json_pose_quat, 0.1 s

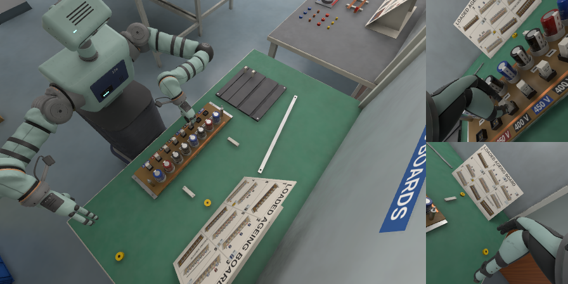R 501 -421 230, 0 0 -100, 100 0 0, 81, tips 13 -10 103, 18 89 104, 3 90 105. L 510 67 66, 1 0 -100, -99 10 -1, 5, tips 13 -27 104, 13 -50 106, 5 -37 53. Base. Camera 892 -281 832, -28 37 -89, 84 55 -3
{"right": {"position": [0.501, -0.421, 0.230], "rotation": [0.002, -0.706, -0.708, 0.001], "gripper": 0.081, "thumb": [0.013, -0.010, 0.103], "index": [0.018, 0.089, 0.104], "middle": [0.003, 0.090, 0.105]}, "left": {"position": [0.510, 0.067, 0.066], "rotation": [0.005, -0.671, 0.742, -0.003], "gripper": 0.005, "thumb": [0.013, -0.027, 0.104], "index": [0.013, -0.050, 0.106], "middle": [0.005, -0.037, 0.053]}, "base": [0.000, 0.000, 0.000]}

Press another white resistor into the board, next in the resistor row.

{"right": {"position": [0.501, -0.422, 0.230], "rotation": [0.001, -0.707, -0.708, 0.000]}, "left": {"position": [0.512, 0.093, 0.089], "rotation": [-0.002, -0.671, 0.741, -0.002], "gripper": 0.012, "thumb": [0.013, -0.020, 0.104], "index": [0.012, -0.058, 0.106], "middle": [0.005, -0.037, 0.055]}}
